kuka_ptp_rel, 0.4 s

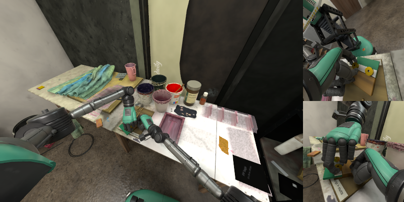R joints 34 -3 -60 61 65 -3 -11, 479 251 35, 11 72 -69, 77 37 51, 0, tips 21 44 81, 18 46 124, 6 44 75, -10 40 66, -22 38 60. L joints 56 43 -60 71 88 -106 -138, 434 274 48, 2 -3 -100, 95 31 1, 17, tips 14 -31 123, 24 -63 125, 6 -63 124, -10 -43 56, -22 -42 51. Torso joints 239. Base. Camera 138 24 595, 69 24 -69, 29 -96 -4

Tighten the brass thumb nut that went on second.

R: PTP_REL {A1 -0.22, A2 0.10, A3 0.22, A4 0.30, A5 -0.15, A6 -0.12, A7 -0.08}
L: PTP_REL {A1 -8.45, A2 7.77, A3 10.07, A4 7.22, A5 9.17, A6 12.50, A7 25.90}
L: GRIP(22.9)
L: SET_thumb({thumb_x -0.7, thumb_y 9.6, thumb_z 1.8})
L: SET_index({index_x 0.9, index_y -6.9, index_z 1.3})
L: SET_middle({middle_x -0.1, middle_y -6.7, middle_z 1.1})
SET_base({forward 0.1, left 0.2, turn_left 0.05})
